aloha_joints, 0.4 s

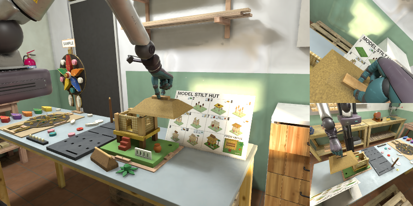R joints 56 53 32 100 -33 1 -9, 559 -230 264, 3 -1 -100, 100 -2 3, 8, tips 15 30 124, 16 61 125, 7 45 63, -10 42 56, -22 42 51. Torso joints 966. Base. Camera -244 -718 455, 82 53 -23, 54 -84 -4
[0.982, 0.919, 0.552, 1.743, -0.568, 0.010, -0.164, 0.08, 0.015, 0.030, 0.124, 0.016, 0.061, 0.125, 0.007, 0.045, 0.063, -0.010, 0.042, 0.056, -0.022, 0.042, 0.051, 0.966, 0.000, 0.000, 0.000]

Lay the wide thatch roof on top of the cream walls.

[0.502, 0.762, 0.240, 1.905, -0.321, -0.165, -0.031, 0.00, 0.019, 0.064, 0.108, 0.023, 0.026, 0.106, 0.007, 0.045, 0.063, -0.010, 0.043, 0.056, -0.022, 0.042, 0.051, 0.966, 0.000, 0.000, 0.000]
